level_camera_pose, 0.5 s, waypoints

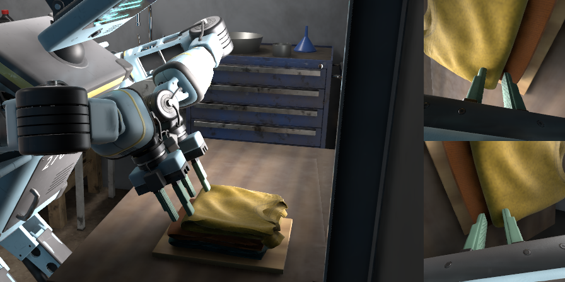R -58 489 970, 45 89 -5, 87 -45 -19, 27. L -25 490 1091, 44 89 -12, -88 45 16, 27. Base. Camera 575, 0 32 95, 100 -1 0
R486622492545589495587455481027 L494623523544589488412545516027 B500500500

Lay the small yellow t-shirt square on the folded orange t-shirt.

R487625492547588495586453481027 L495625522546588488413547515027
